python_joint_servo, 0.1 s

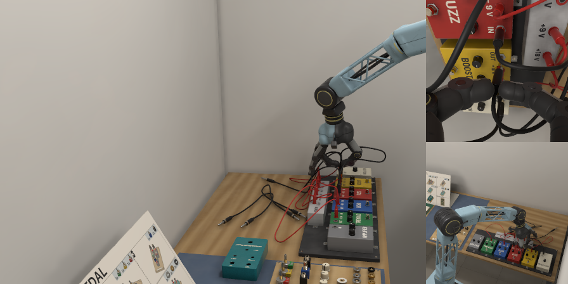R joints -3 17 -27 108 -10 54 -22, 594 -275 123, -6 -27 -96, 99 7 -8, 4, tips 0 -15 159, 30 95 176, 0 12 161, -30 95 176. Torso joints 320. Base. Camera 241 1500 722, 41 -87 -27, -91 -41 -5
arm.servo_j([-0.046, 0.305, -0.469, 1.882, -0.179, 0.940, -0.380])
arm.gripper.move(0.004)
arm.move_thumb(0.000, -0.015, 0.159)
arm.move_index(0.030, 0.095, 0.176)
arm.move_middle(0.000, 0.012, 0.161)
arm.move_ring(-0.030, 0.095, 0.176)
torso.move(0.320)
base.move(0.000, 0.000, 0.000)

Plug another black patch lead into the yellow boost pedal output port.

arm.servo_j([-0.041, 0.311, -0.469, 1.886, -0.177, 0.929, -0.383])
arm.gripper.move(0.000)
arm.move_thumb(0.000, -0.001, 0.150)
arm.move_middle(0.000, -0.009, 0.147)
arm.move_ring(-0.030, 0.096, 0.176)
